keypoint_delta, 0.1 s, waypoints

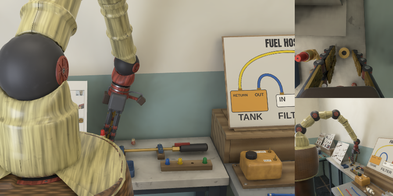R -144 705 1436, -27 96 -2, -6 0 100, 41. Camera 748, 0 36 93, 100 1 0

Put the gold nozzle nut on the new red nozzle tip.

R499513500503500501503500501
